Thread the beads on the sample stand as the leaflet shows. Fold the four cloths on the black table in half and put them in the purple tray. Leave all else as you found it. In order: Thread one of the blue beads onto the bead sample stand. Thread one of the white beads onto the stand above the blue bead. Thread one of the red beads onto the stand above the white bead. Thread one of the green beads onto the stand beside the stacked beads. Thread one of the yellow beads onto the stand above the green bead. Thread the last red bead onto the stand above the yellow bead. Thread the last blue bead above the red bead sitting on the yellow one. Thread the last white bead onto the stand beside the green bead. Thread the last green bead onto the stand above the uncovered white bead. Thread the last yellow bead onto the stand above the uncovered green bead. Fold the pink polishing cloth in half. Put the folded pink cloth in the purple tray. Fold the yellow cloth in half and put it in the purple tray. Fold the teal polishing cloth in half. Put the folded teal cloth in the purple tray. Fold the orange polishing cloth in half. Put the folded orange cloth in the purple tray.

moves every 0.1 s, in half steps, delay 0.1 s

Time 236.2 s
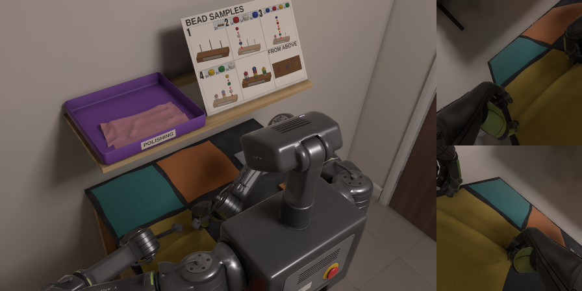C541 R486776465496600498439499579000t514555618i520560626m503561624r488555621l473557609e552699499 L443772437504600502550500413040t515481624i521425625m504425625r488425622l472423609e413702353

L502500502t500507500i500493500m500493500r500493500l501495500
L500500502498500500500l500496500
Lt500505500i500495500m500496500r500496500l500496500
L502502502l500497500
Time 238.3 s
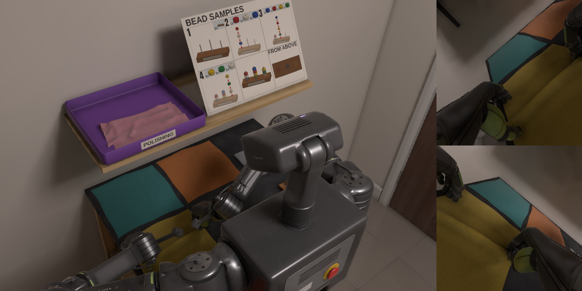C541 R486776465496600498439499579000t514555618i520560626m503561624r488555621l473557609e552699499 L443777437503600502550500413059t515491625i521416625m504417625r488415622l473413609e413705355

Li500505500r500505500l500504500
Li500505500m500505500r500505500l500504500
L503506495i500505500m500500501r500505500l500504500
Li500505500r500505500l500504500
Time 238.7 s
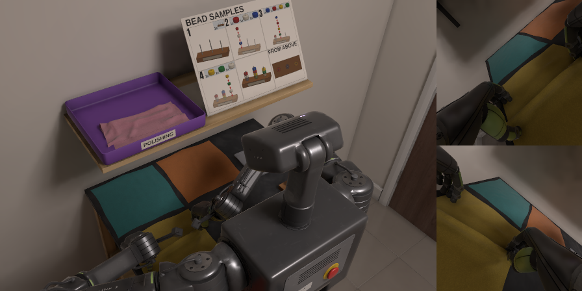C541 R486776465496600498439499579000t514555618i520560626m503561624r488555621l473557609e552699499 L443777438503600502550500413055t515491625i521422625m504418625r488422622l473419609e413705355

Lt500502500i500505500r500505500l500504500
Li500505500r500505500l500504500
Li500505500r500506500l500504500
Li500505500r500506500l500504500
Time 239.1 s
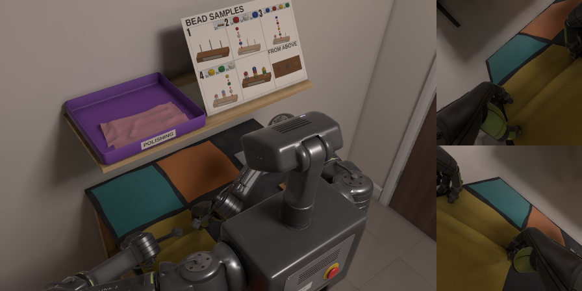C541 R486776465496600498439499579000t514555618i520560626m503561624r488555621l473557609e552699499 L443777438503600502550500413051t515490625i521429625m504418625r488428622l472424609e413705354

Li500505500r500506500l500504500
Li500505500r500506500l500505500
Li500505500r500506500l500505500
Li500505500r500506500l500505500
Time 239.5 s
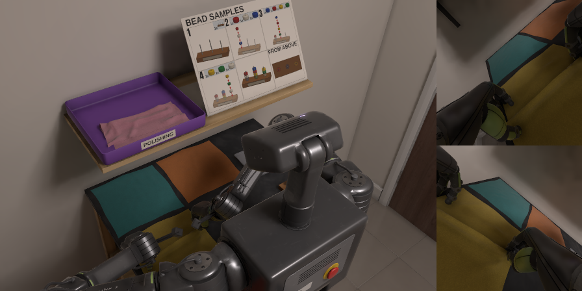C541 R486776465496600498439499579000t514555618i520560626m503561624r488555621l473557609e552699499 L443777438503600502550500413048t515490625i521435625m504418625r488436622l472430609e413705354

Li500505500r500506500l500505500
Li500505500r500506500l500506500
L503504495i500505500r500506500l500506500
Li500505500r500506500l500506500
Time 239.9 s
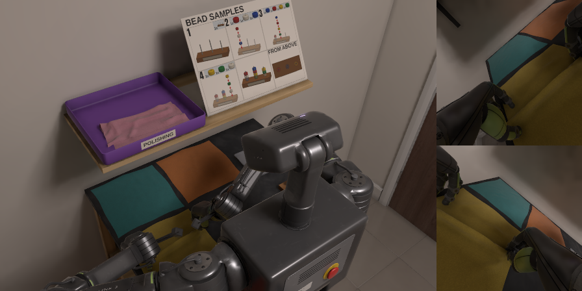C541 R486776465496600498439499579000t514555618i520560626m503561624r488555621l473557609e552699499 L443777438503600502550500413046t515491625i521441626m504418625r488443622l472437609e413705354

Li500506500r500506500l500506500
Li500506500r500506499l500506500
Li500506500r500505499l501506500
Li500506499l501506500
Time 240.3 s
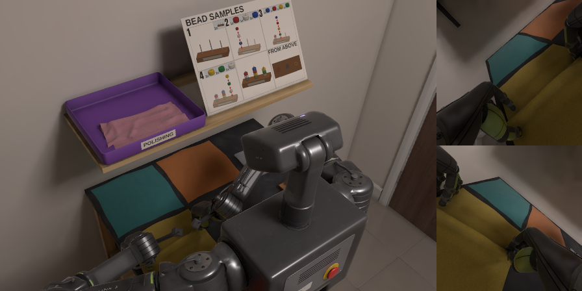C541 R486776465496600498439499579000t514555618i520560626m503561624r488555621l473557609e552699499 L443777437503600502550500413044t515492625i521447626m504418625r488451622l472444610e413705354

Lt500492500i500503499m500501500r500490500l500498500
Lt501474496i499511495m500507499r500488500l500492500
Lt503458490i498517492m500513498r500491500l500493500
L503504495498500498500t504455484i497519489m500518497r500499500l500498500
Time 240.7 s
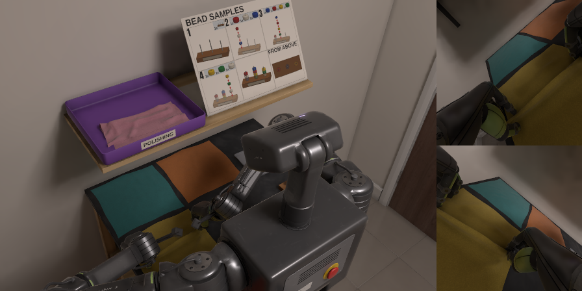C541 R486776465496600498439499579000t514555618i520560626m503561624r488555621l473557609e552699499 L443777437503600502550500413018t516474623i520460621m504421625r487442621l472441610e413705354

Lt504465485m500516497r500504500l500504500
Lt504464485m500512498r500507500l500506500
L502500500t505467485m500508499r500507500l500507500
Lt506468485r500506500l500506499
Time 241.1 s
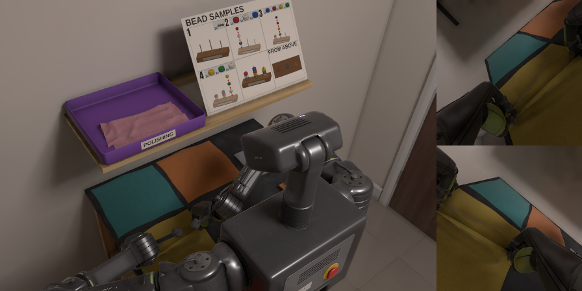C541 R486776465496600498439499579000t514555618i520560626m503561624r488555621l473557609e552699499 L443777437504600501550499413003t514465622i521456624m504439622r487448621l472446610e413705354

Lt506468484m501505499r500505500l501505499
Lt506468484
Lt506468484m500503500
Lt506468484
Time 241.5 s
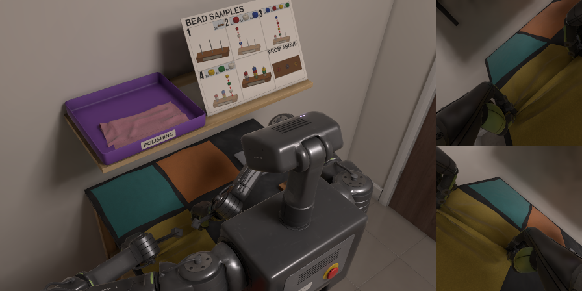C541 R486776465496600498439499579000t514555618i520560626m503561624r488555621l473557609e552699499 L443777437504600501550499413000t514463622i521454624m504444622r487453621l473451609e413705354

Lm500502500
Lt506467483m500502499
Lm500502499
R504500499 L502496500
R504496499 L502494500
R504490499 L502488500
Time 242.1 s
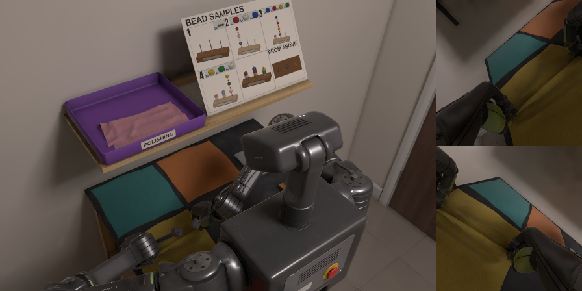C541 R486776465496600498439499579000t514555618i520560626m503561624r488555621l473557609e552699499 L443777437504600501550499413000t513462622i521453624m504445621r487453621l473451609e413705354

R502482502 L502480500
R502478502 L504478499m500502500
R504478499 L504476499
R504478499500498500500 L502476500m501505498
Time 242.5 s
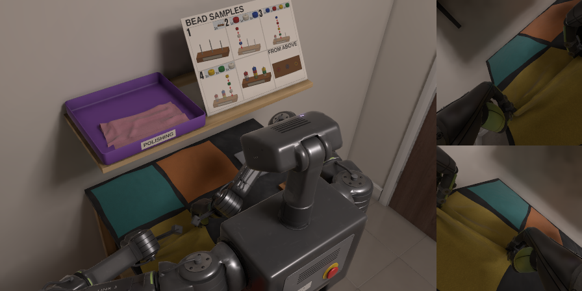C541 R486772465496600498439499579000t514555618i520560626m503561624r488555621l473557609e552697499 L443773437504600501550499413000t511457620i522453624m504442623r487453621l473451609e413703354

R502476502 L502476498
R502478502 L502478498
R502480500500500498500 L502480500502500502500
R502484500e498484500 L502484500
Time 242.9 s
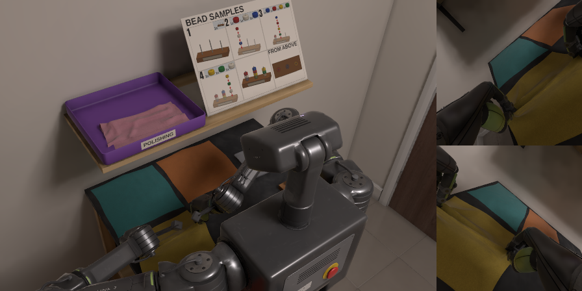C541 R486768465496600498438500579000t514555618i520560626m503561624r488555621l473557609e553695500 L443769437504600501550499413000t512457620i522453625m505442623r487453621l473451609e413702353

R502488500e498484500 L502488498
R504494499e500494500 L502492500
R504496499
hold
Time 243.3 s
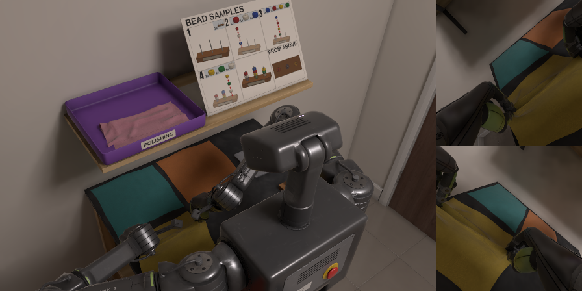C541 R486766465497600497438500579000t514555618i520560626m503561624r488555621l473557609e553692500 L443767437503600502550500413000t512457620i522453625m505442623r487453621l473451609e413701352

hold
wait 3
R504488499 L502486498
R505474497 L502472498
R505456495 L502456500
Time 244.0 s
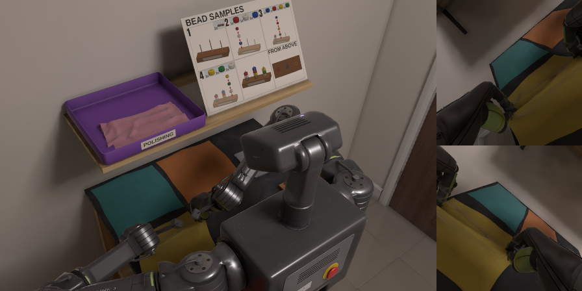C541 R486765465497600497438500579000t514555618i520560626m503561624r488555621l473557609e553692500 L443766437504600502550500413000t512457620i522453625m505442623r487453621l473451609e413700352

R507442495 L502442500t508474485
R505432497e508454500 L500432500
R504426499e513448502 L500426502
R503424504500500502500e516450499 L499424506
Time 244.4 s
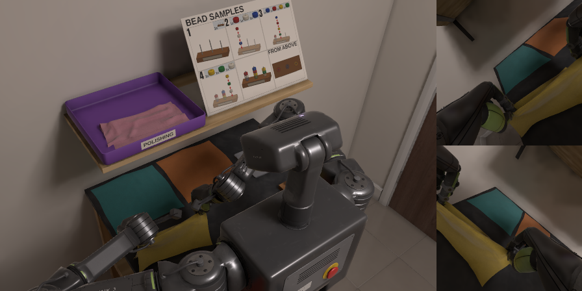C541 R487754464497600497438500579000t514555618i520560626m503561624r488555621l473557609e554684500 L443755437504600502550500413000t511457620i522453624m505442623r487453621l473451609e412696350

R500426508502500502500 L498426509502500502500
R498426511505500503500 L496426509505502503500
R496426513505500503500 L496424511505502503500
R498426513503500504500 L498424511503500504500e500466510
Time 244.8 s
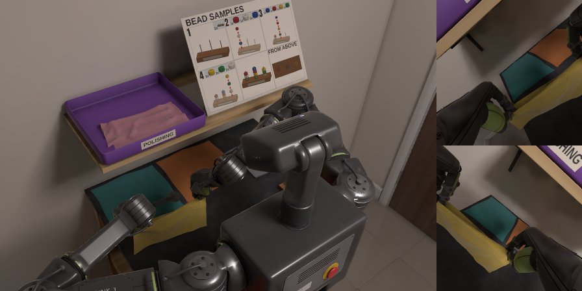C541 R486737466495600499438498579000t514555618i520560626m503561624r488555621l473557609e558674499 L442738439503600504549502413000t511457620i522453624m505442623r487453621l473451609e412691350

R500426510503500504500 L500426510503500504500
R502426508e516456491 L502426508
R503424505 L503424504
R505424505 L505424503502500500500
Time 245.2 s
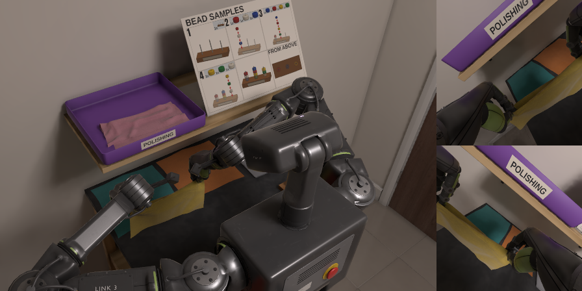C541 R486721468493600501438495579000t514555618i520560626m503561624r488555621l473557609e562666498 L442722441501600506549505413000t511457620i522453624m505441623r487453621l473451609e412684352

R505426505502500500500 L505426503
R505424507 L505424505
R505424507502500502500 L505424505500500502500
R505424507e518466486 L505426505
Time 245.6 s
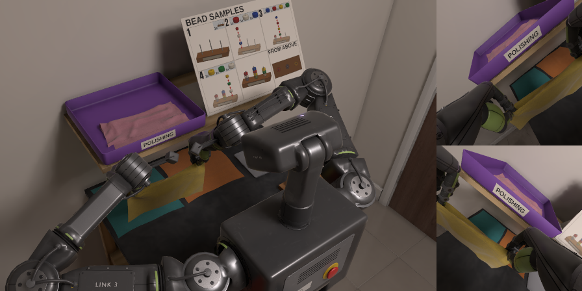C541 R486705469493600502438494579000t514555618i520560626m503561624r488555621l473557609e566658496 L442706442501600507549506413000t511457620i522453624m505441623r487453621l473451609e413678356

R505426505 L505426505502500502500
R505424505502500502500 L505424505502500502500
R505422507503500504500 L505422505503500504500
R505422507503500504500 L505422507505500503500
